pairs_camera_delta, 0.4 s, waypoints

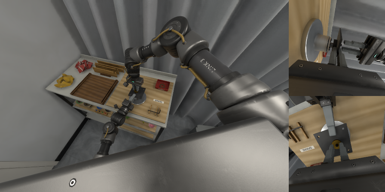R -65 -54 742, 0 56 83, -92 -33 22, 18. L -79 0 747, 46 -74 49, 0 -56 -83, 5. Head -13 56. Camera 715, 0 -56 -83

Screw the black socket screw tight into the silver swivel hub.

R: position x=+0 y=+5 z=+7 rotation rx=+0.1 ry=+0.0 rz=+0.0 | L: position x=+0 y=-1 z=-2 rotation rx=+0.7 ry=+0.3 rz=-0.2 grip=-5 | head pan=+0.1 tilt=+0.0
